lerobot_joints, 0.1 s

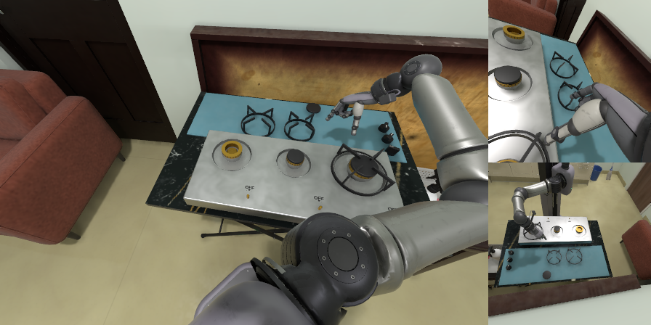R joints 97 121 98 87 -68 -84 -22, 244 -546 885, -11 30 -95, 99 -8 -14, 54, tips 13 -6 105, 12 84 105, 5 37 62, -9 34 55. Torso joints 633. Base. Head -40 55. Camera 105 -49 1295, 44 -37 -82, -64 -77 0
{"j1.pos": 96.7, "j2.pos": 120.9, "j3.pos": 98.2, "j4.pos": 86.8, "j5.pos": -68.1, "j6.pos": -84.4, "j7.pos": -21.6, "grip.pos": 67, "thumb_x.pos": 12.8, "thumb_y.pos": -5.8, "thumb_z.pos": 104.7, "index_x.pos": 12.0, "index_y.pos": 84.5, "index_z.pos": 105.2, "middle_x.pos": 5.4, "middle_y.pos": 36.7, "middle_z.pos": 62.2, "ring_x.pos": -8.8, "ring_y.pos": 34.0, "ring_z.pos": 55.5, "t1.pos": 633.3, "forward.pos": 0.0, "left.pos": 0.0, "turn_left.pos": 0.0, "pan.pos": -40.0, "tilt.pos": 55.0}

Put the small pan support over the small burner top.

{"j1.pos": 95.5, "j2.pos": 110.6, "j3.pos": 95.1, "j4.pos": 79.3, "j5.pos": -70.2, "j6.pos": -79.1, "j7.pos": -21.5, "grip.pos": 66, "thumb_x.pos": 12.9, "thumb_y.pos": -5.8, "thumb_z.pos": 104.7, "index_x.pos": 12.1, "index_y.pos": 84.5, "index_z.pos": 105.4, "middle_x.pos": 5.4, "middle_y.pos": 36.3, "middle_z.pos": 61.4, "ring_x.pos": -8.8, "ring_y.pos": 34.0, "ring_z.pos": 55.6, "t1.pos": 633.3, "forward.pos": -0.2, "left.pos": -0.2, "turn_left.pos": 0.0, "pan.pos": -39.9, "tilt.pos": 55.0}
